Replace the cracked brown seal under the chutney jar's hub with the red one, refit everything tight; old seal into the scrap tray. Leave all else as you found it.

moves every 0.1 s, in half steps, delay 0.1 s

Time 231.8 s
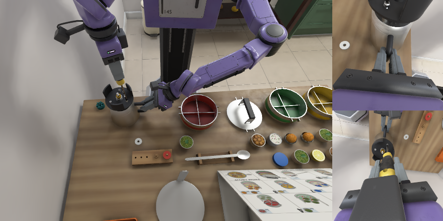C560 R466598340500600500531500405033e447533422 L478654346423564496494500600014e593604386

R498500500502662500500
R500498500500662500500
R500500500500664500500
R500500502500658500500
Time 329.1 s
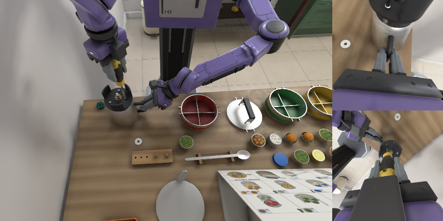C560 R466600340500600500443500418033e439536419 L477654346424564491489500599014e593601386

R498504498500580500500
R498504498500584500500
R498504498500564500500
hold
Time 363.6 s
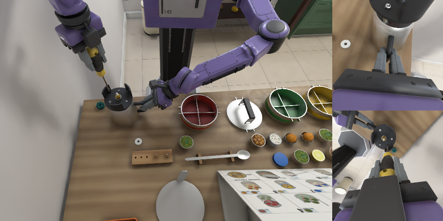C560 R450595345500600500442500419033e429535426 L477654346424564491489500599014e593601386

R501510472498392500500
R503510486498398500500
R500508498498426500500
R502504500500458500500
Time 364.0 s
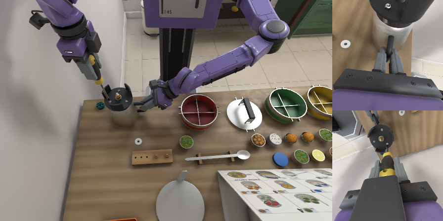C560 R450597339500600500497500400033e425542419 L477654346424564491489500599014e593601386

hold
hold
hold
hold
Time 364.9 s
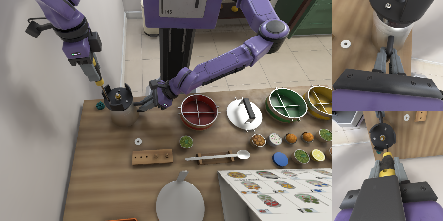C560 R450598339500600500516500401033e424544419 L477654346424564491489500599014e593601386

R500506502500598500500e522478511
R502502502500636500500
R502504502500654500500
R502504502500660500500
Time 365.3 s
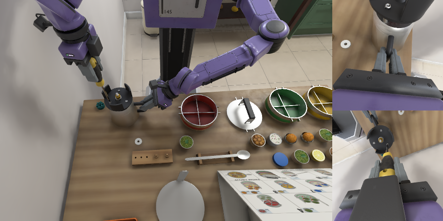C560 R450599339500600500476500403033e427541420 L477654346424564491489500599014e593601386

R502506500500662500500
R502506500500664500500e564470508
R502504500502664500500
R500504498502664500500
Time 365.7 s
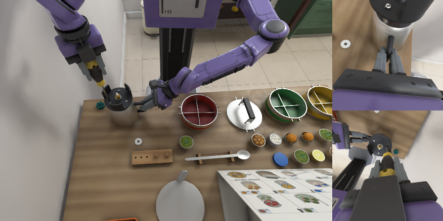C560 R450599340500600500409500458033e436535422 L477654346424564491488500599014e593601386

R500504496502662500500
R500504496500662500500
R500504498500662500500
R500504498500662502500
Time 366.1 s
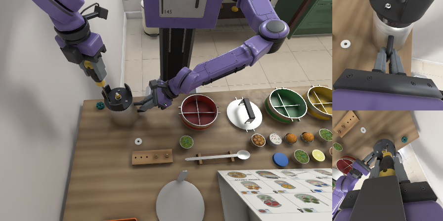C560 R451599339501600500411501545033e447532422 L477654346424564491488500599014e593601386

R498504500500658502500
R498498500502632502500
R498492500500590502500
R500490500500508502500
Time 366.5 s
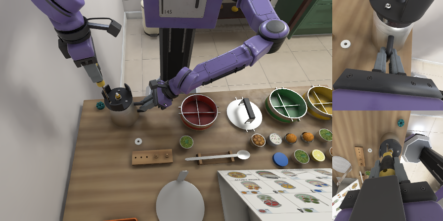C560 R451599339501600500476500597033e458531422 L477654346424564491489500599014e593601386

R500490500500430502500
R502494500500372502500e444500504
R500498500500348500500
R500500500500340500500
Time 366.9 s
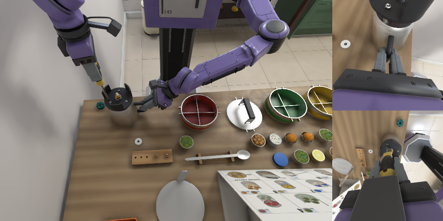C560 R451598339500600500461500592033e457531422 L477654346424564491489500599014e593601386

R500498502500338500500
R500498502500338500500
R500498502500338500500
R498500502500338500500
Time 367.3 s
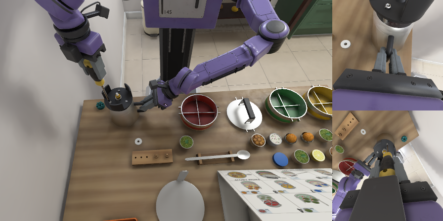C560 R451598339500600500404500528033e445532423 L477654346424564491489500599014e593601386

R498500500500338500500
R498500500500338500500e430532491
R498498498500338500500
R498498498498338500500
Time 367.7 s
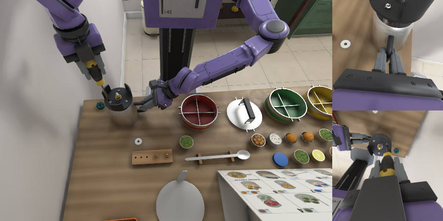C560 R450598339500600500418500443033e435536422 L477654346424564491489500599014e593601386

R498498498498346500500
R500498500498388500500
R500498500500436500500
hold
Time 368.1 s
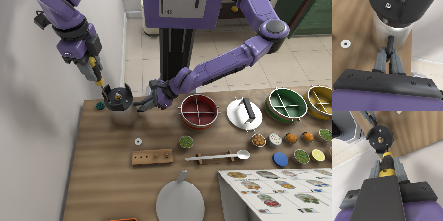C560 R450598339500600500488500401033e426542420 L477654346424564491489500599014e593601386

R502500500
hold
hold
R500506500500482500500
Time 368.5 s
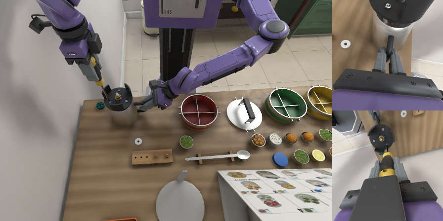C560 R450598339500600500499500400033e425542419 L477654346424564491489500599014e593601386

R500512500500474500500
R500512500500514500500e496504500
R500508502500574500500e516486507
R502504502500628500500e536470511
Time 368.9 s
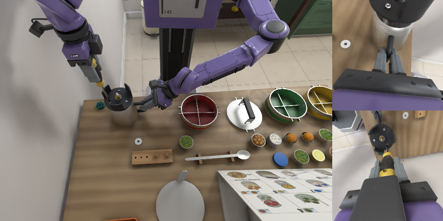C560 R450599339500600500501500400033e424543419 L477654346424564491489500599014e593601386

R502504502500652500500
R502504500502662500500
R502504498502664500500
R502504498502664500500e566470506
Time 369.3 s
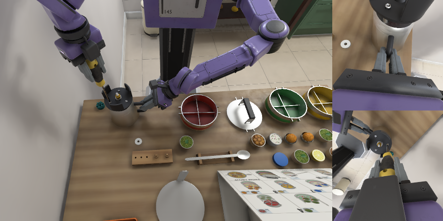C560 R450599340500600500429500430033e431538421 L477654346424564491489500599014e593601386

R502504498500664500500
R500504498500664500500
R498504498500664500500
R498504498500664500500
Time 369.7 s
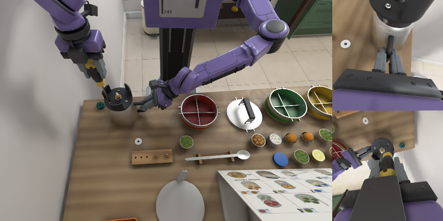C560 R451599339500600500401500512033e441533422 L477654346424564491489500599014e593601386

R498504498500664500500
R498504500500664502500
R500504500500660502500
R500498500502634502500
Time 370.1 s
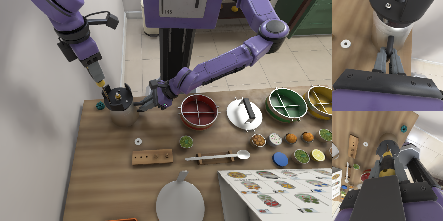C560 R451599339501600500447501585033e452531422 L477654346424564491489500599014e593601386

R500492500502592502500
R498490500502510502500
R500490500500432502500
R500494500498374500500e444498504
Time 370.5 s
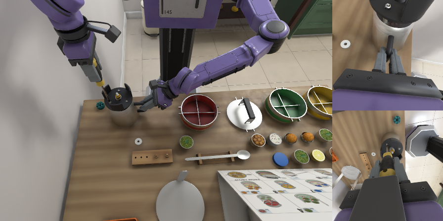C560 R450599339500600500487500599033e460531422 L477654346424564491489500599014e593601386

R500498500498348500500
R500500500500340500500
R502500502500338500500
R502498502500338500500
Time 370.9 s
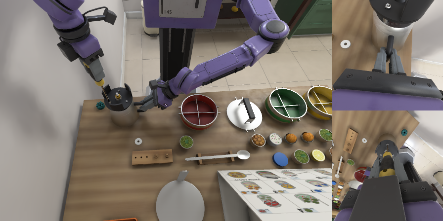C560 R450598339500600500419500559033e451531423 L477654346424564491489500599014e593601386

R500498502500338500500
R498498502500338500500e426524495
R498498500498338500500
R498498498498338500500
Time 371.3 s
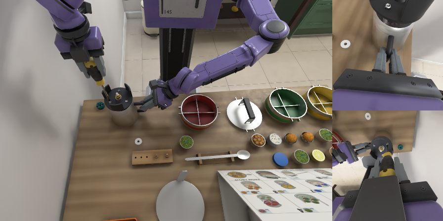C560 R451598340500600500404500473033e440534422 L477654346424564491489500599014e593601386

R498500498498338500500
R498500498500336500500
R500500498500342500500e445542484
R500504498500368500500
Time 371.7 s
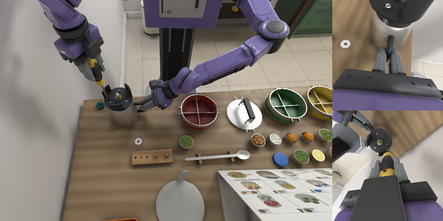C560 R450598339500600500461500408033e430539421 L477654346424564491489500599014e593601386

R498510498498410500500
R500512500500492500500
R500508502500570500500
R502504502500628500500
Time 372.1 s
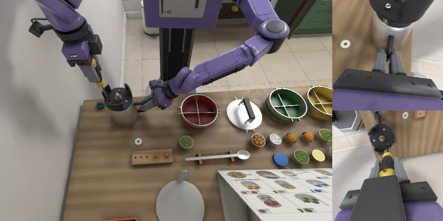C560 R450599339501600500501500400033e424544419 L477654346424564491489500599014e593601386

R502504502500652500500e550462514
R502504500502660500500
R502504500502662500500
R502504498502664500500
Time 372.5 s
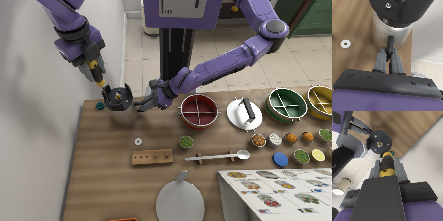C560 R450599340500600500429500430033e431538421 L477654346424564491489500599014e593601386

R502504498500664500500e568472506
R500504498500664500500
R500504498500664500500
R498504498500664500500
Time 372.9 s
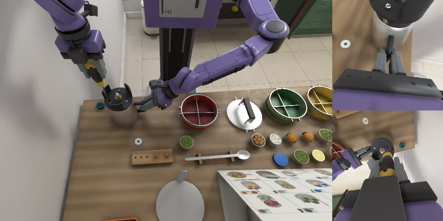C560 R451599339500600500401500512033e441533422 L477654346424564491489500599014e593601386

R498504498500664500500
R498504500500664500500
R500504500500656502500
R500504500500614502500
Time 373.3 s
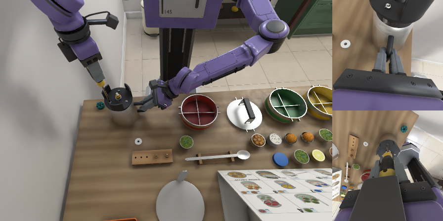C560 R450599339501600500447501585033e452531422 L477654346424564491489500599014e593601386

R500504500502566502500
hold
R498504500
hold
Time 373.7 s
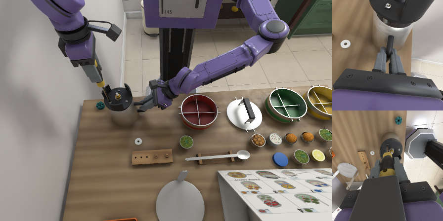C560 R451599339501600500484500599033e459531422 L477654346424564491489500599014e593601386

hold
R498498500500520502500
R498492502500528502500
R498492502500486502500
R500492502500424502500e466498503
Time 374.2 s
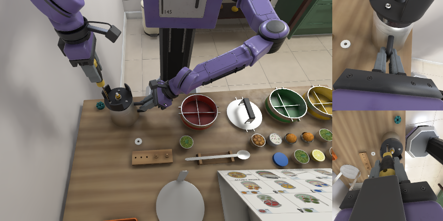C560 R451599339501600500491500600033e459531422 L477654346424564491489500599014e593601386

R502496500500370502500
R500498500500348500500
R500498500500340500500
R500498500500338500500
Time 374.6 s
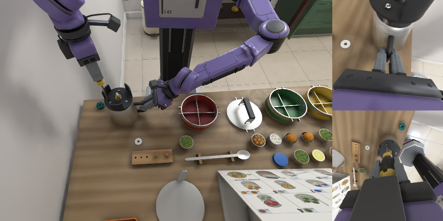C560 R450599339500600500443500582033e453531423 L477654346424564491489500599014e593601386

R502498500500338500500
R500498500500338500500
R500498500500338500500e426524495
R498498500500338500500
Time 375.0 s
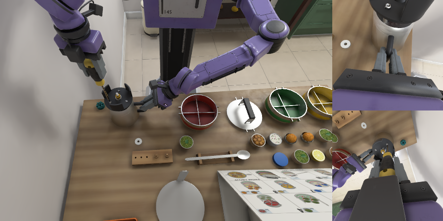C560 R451599339500600500400500507033e443533422 L477654346424564491489500599014e593601386

R498498500498338500500
R498500498498338500500
R500498498498338500500
R500500498500342500500e445542484
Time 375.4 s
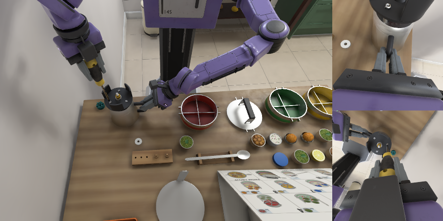C560 R450598339500600500433500426033e432537421 L477654346424564491489500599014e593601386

R500506498500368500500
R500512500500410500500
R500512500500492500500
R502508502500570500500
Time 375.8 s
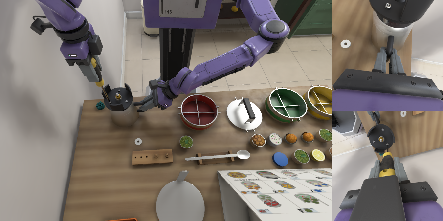C560 R450599339500600500503500400033e424543419 L477654346424564491489500599014e593601386

R502504502500626500500
R502504502500652500500e550462514
R502504500502662500500
R500504500502666500500
